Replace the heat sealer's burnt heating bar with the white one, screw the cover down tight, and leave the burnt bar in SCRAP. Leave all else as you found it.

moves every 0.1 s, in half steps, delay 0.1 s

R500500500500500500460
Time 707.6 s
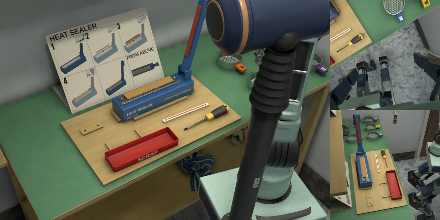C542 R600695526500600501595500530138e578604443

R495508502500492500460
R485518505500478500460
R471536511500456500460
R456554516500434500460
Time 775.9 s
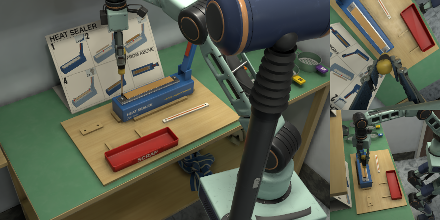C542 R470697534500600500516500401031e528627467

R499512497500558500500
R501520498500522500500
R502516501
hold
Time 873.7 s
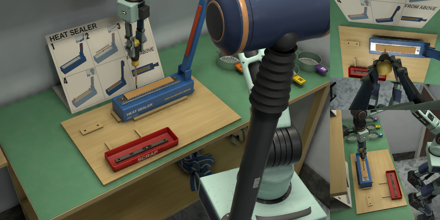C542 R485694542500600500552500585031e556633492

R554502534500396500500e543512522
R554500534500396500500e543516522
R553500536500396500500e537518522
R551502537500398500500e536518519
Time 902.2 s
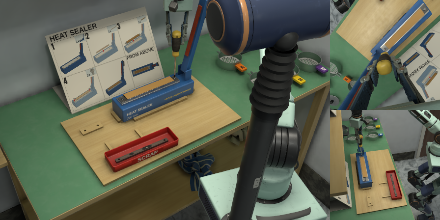C542 R519699565500600501400500496031e580644503

hold
R500508500
R500508500500508500500
R500508500500542500500
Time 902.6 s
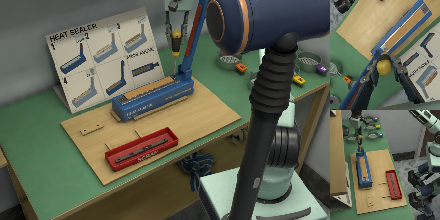C542 R519699565500600501400500496031e579644504

R500508500498580499500e495494496
R501508498498606499500e496490494
R501508498500616500500e497486490
R501508496500620500500e496484488
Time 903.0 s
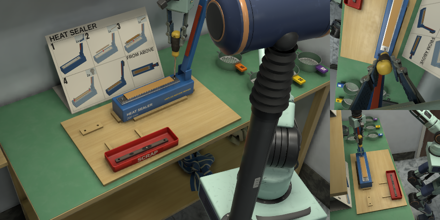C542 R519699565500600500411500545031e579642502

R499508497500620500500e491484488
R499508497500622500500e489480488
R496508499500620500500e487482489
R496508499500620500500e485484488
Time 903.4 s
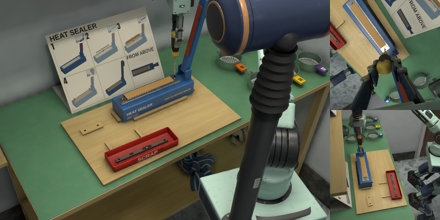C542 R519700565500600500490500600031e577638499

R496508499500622500500e485484488
R496508499500622500500e485484488
R496508501500620500500e485486488
R496508501500622500500e483488488
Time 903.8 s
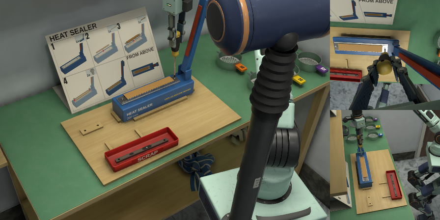C542 R518700564500600500572500570031e574635497

R497508501500620500500e483488488
R497508501500620500500e483488488
R497508503500620500500e482488490
R497508503501622498500e482490491
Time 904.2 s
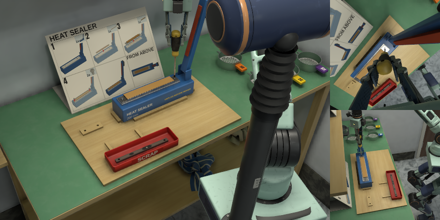C542 R518700564500600500599500488031e570632494

R497508503501622498500e482492490
R499508504501620498500e483494488
R501508504501620498500e483494488
R501508503501612498500
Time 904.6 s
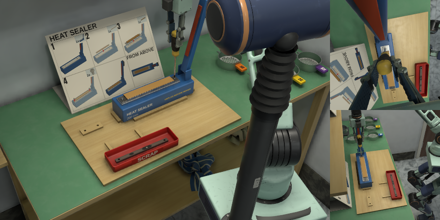C542 R517700565500600500553500415031e566630492

R501506503501600498500
R501496503501562498500
R500486500501516498500
R501484498500462500500
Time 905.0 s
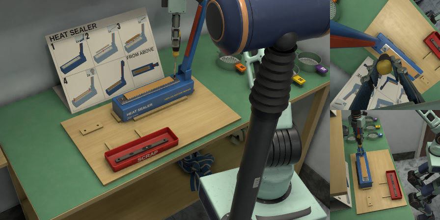C542 R518699566500600499498499400031e563629491

R499492497500420500500
R500500500500398500500e518506510
R499500497500388500500
R501498498499382502500
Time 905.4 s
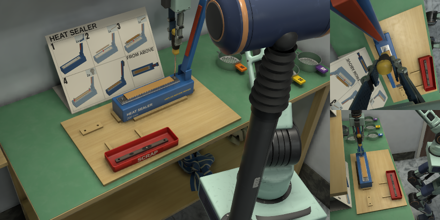C542 R517698565500600500556500417031e565630491

R501500498497382501500
R501502498498382499500e519512513
R503500499500382500500
R503498499499382502500
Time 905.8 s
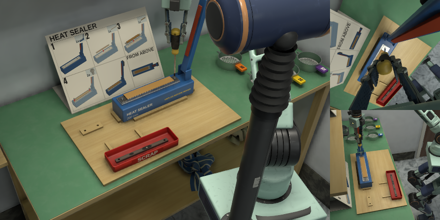C542 R518698565500600500600500492031e569631493

R503500499497384501500
R503502499498382499500e516516514
R502500501500380500500
R502500501500380500500
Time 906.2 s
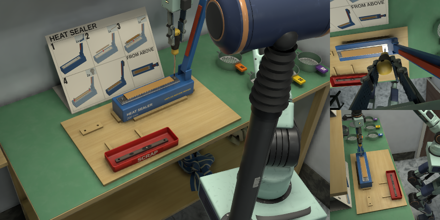C542 R518698564500600500568500573031e572634496

R502498501500382500500e514518514
R502500501500382500500
R501500503500382500500
R499500502499382502500
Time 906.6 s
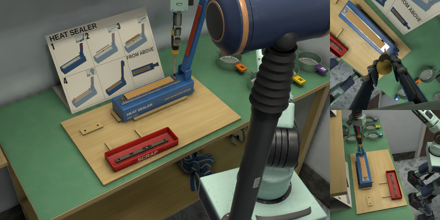C542 R519698565500600500486500599031e576637499

R501500503500382500500e511520517
R501500503500380500500
R499500502498382499500
R497500501498392499500
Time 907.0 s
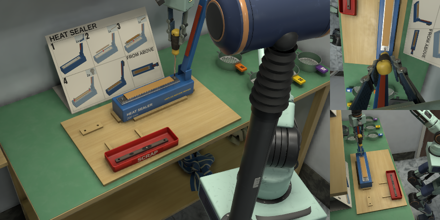C542 R519698565500600500414500551031e578641501

R497502503500404500500
R499512502500442500500e509516510
R500520500499480502500
R501514498499496502500
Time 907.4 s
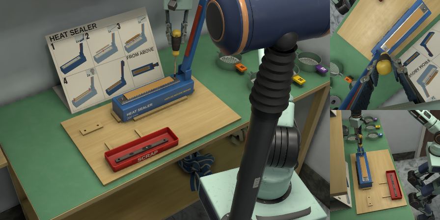C542 R518699566500600500400500497031e578644504

R501508498
hold
hold
R500508500498532499500
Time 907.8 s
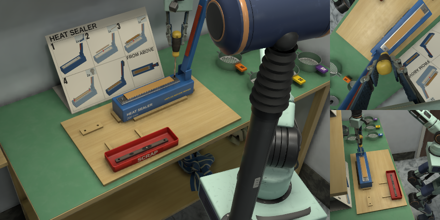C542 R519700565500600500400500496031e580645504

R500508500498566499500
R501508498500592500500
R499508497501610498500e495486490
R499508497498618499500
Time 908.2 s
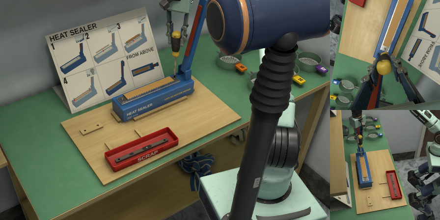C542 R519700565500600501412499547031e579642502

R499508497498620499500
R499508497500622500500
R499508497500620500500e489484488
R496508499500620500500e489488490
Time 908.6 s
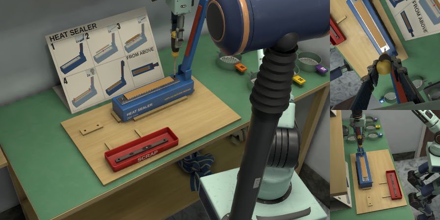C542 R519700565500600500481500598031e577638499

R496508499500622500500e487486489
R496508499500620500500e485484488
R496508501500620500500e485486488
R496508501500620500500e484488490
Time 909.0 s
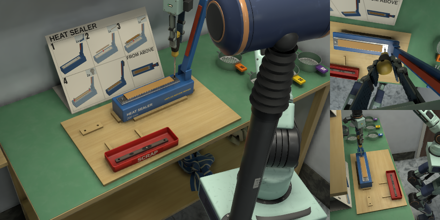C542 R518700564500600500564500577031e574635497

R497508501500622500500
R497508501500622500500
R497508503500620500500
R497508503501620498500
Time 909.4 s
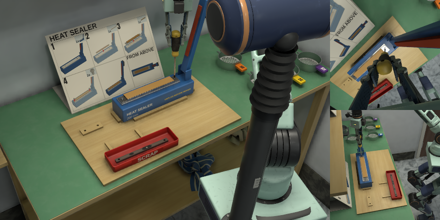C542 R518700564500600500600500498031e570632494

R497508503501620498500e486494491
R499508502503602499500
R501508503500582500500
R501508503500566500500
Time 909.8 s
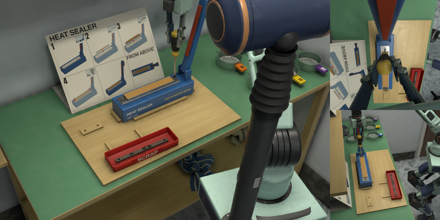C542 R517700565500600500574500432031e567630492

R499508502500550500500
R499508502500532500500
hold
hold
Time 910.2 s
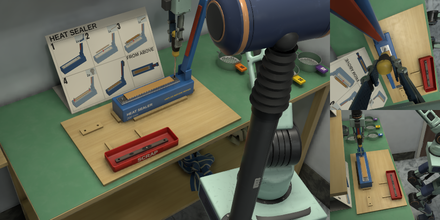C542 R518700565500600500547500412031e565630491

hold
R501508503500516500500
R501508503500526500500
R501508503500528500500
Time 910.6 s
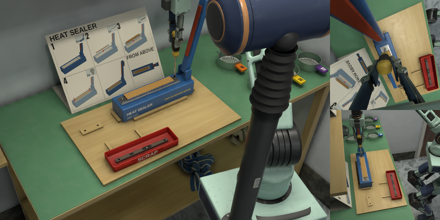C542 R518700565500600500544500410031e565630491

R499508502501524498500
R499508502501518498500
hold
hold
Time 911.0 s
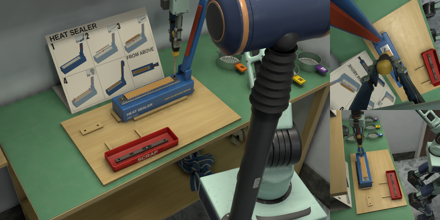C542 R517700565500600500533500405031e564630491

R502508501500496500500
R502506501500486500500
R502496501500488500500
R500484500500494500500
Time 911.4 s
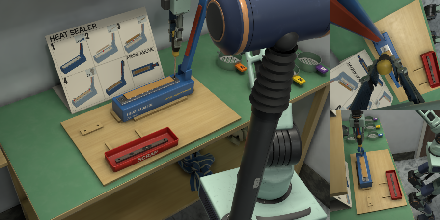C542 R517700565500600500538500408031e564629491

R499466491501486498500
R495462477504470495500
R493482455507442492500e515464463
R494504432508416488500e530450445
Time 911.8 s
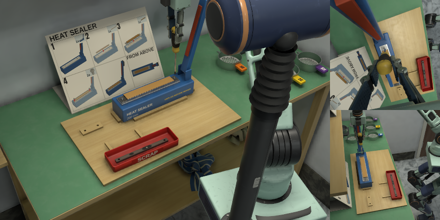C542 R517694562502600502554501416031e564627489

R502518416512402489500
R509522410513400492500
R521524410515400495500
R531526413514402496500
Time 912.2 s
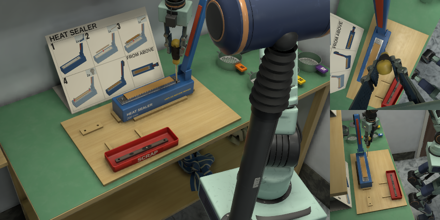C542 R517698544504599516597501474031e572614472

R534524429511416500500
R532520446508430503500
R530518458506438502500
R532518463508442503500
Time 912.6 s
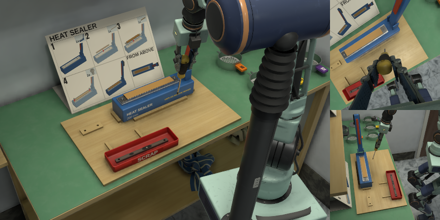C542 R524703531492597525596501528031e576604446

R532518469507444505500
R533516473507444505500
R534516476507444505500
R536518481507438509500
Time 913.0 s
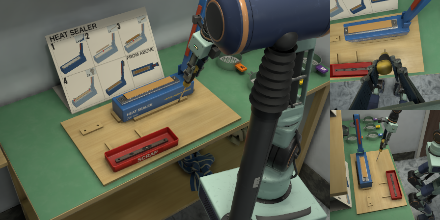C542 R531707524479595524576501565031e570602432

R537522486507430511500
R539526491505424510500
R539530497504412512500
R534534506503402516500
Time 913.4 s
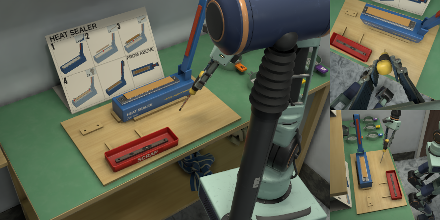C542 R540712520460591511527501596031e575603436

R524536515500400519500
R512540519496408518500
R502550518498434512500
R502556513500460506500
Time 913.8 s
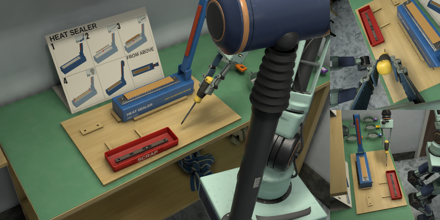C542 R544721524452585476458501591031e595613465

R516552516501482503500
R534550525
R547558529
R547572529
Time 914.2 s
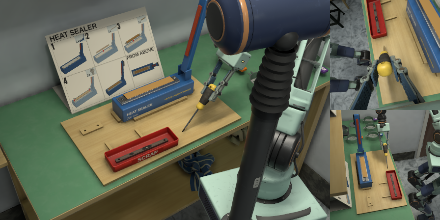C542 R549732528453583470446500584031e602623479

R540576525
R534578523
R522572514
R516562510
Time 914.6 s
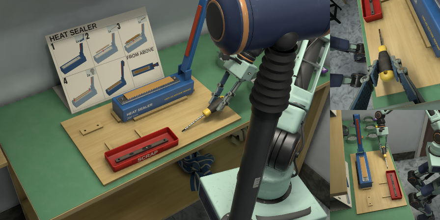C542 R558749533453583470447500585031e608634488

R507540505
R504522501
R500510500
R500508500
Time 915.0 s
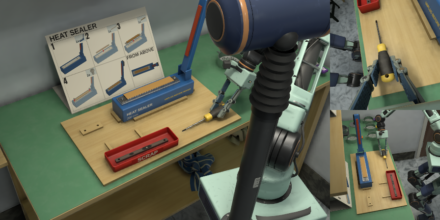C542 R559756534453583470447500585031e610640492

hold
R500502500501500498510
hold
hold
